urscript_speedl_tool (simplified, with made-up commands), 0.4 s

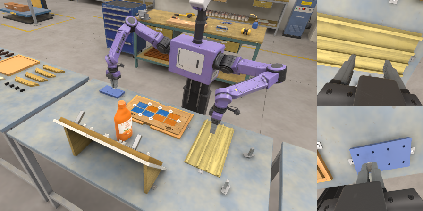R -291 788 1242, -1 100 1, -89 -1 46, 11. L 340 758 802, 0 100 0, 46 0 89, 67. Base. Camera 865, 2 61 79, 100 -4 0

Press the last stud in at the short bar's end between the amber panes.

right: speedl(in_tool([0.066, -0.231, -0.001, 0.00, 0.00, 0.00]), a=5)
right: rq_move(255)
left: speedl(in_tool([0.000, 0.000, 0.000, 0.00, 0.00, 0.00]), a=5)
left: rq_move(74)
set_base([0.000, 0.000, 0.000])
